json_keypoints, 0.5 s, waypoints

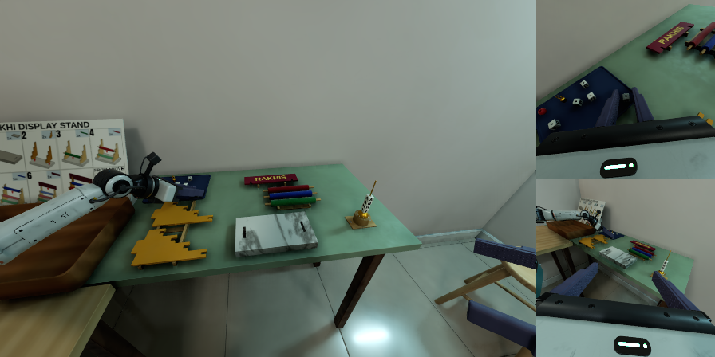R 359 -233 184, 51 80 -33, 84 -55 -4, 128. L 612 408 28, 76 -23 -61, -29 -96 0, 30. Base. Head 14 33. Camera 156 22 431, 81 20 -54, 24 -97 0
{"right": {"points": [297.9, -328.4, 223.4, 296.9, -192.1, 187.6, 420.5, -273.2, 181.0]}, "left": {"points": [520.8, 435.0, 100.7, 605.2, 383.7, 28.1, 619.5, 431.9, 28.1]}, "base": [0.0, 0.0, 0.000], "head": [0.244, 0.575]}

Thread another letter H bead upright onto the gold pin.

{"right": {"points": [298.0, -328.4, 223.4, 296.9, -192.1, 187.5, 420.6, -273.2, 181.0]}, "left": {"points": [520.4, 434.4, 98.8, 607.8, 393.1, 26.2, 616.1, 421.3, 26.2]}, "head": [0.243, 0.574]}
